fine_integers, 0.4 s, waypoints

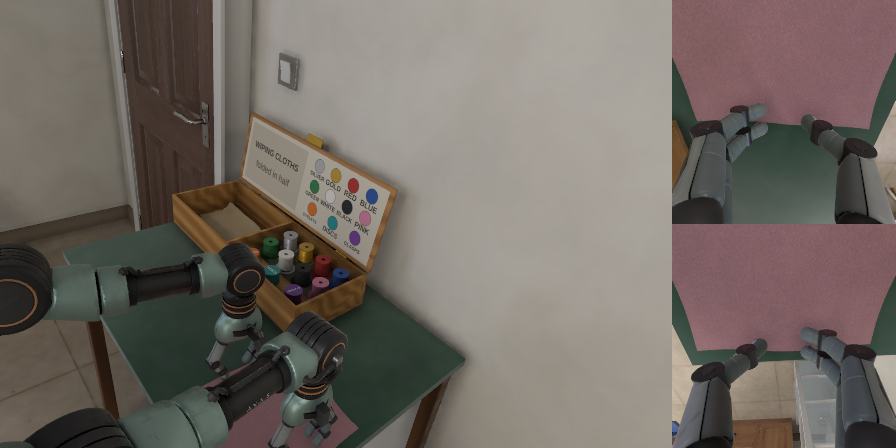R 605 -104 40, 0 1 -100, 100 2 0, 37, tips 0 -27 146, 12 26 147, -12 27 147. L 599 99 40, 0 0 -100, -100 -2 0, 37, tips 0 28 146, 12 -27 147, -12 -26 147. Base. Camera 289 -436 736, 60 62 -50, 76 -64 13
60489,-10388,3991,-21930,-22467,-81,3658,0,-2723,14572,1152,2611,14696,-1151,2679,14691,59891,9890,3956,22413,-21969,-28,3702,0,2774,14572,1152,-2676,14653,-1151,-2600,14655,0,0,0

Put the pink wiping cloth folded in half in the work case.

60330,-10400,2593,-21948,-22474,-82,3667,0,-2733,14569,1152,2622,14691,-1152,2640,14685,59838,9920,2603,22425,-21974,8,3741,0,2809,14564,1151,-2688,14647,-1151,-2611,14649,-2,0,0
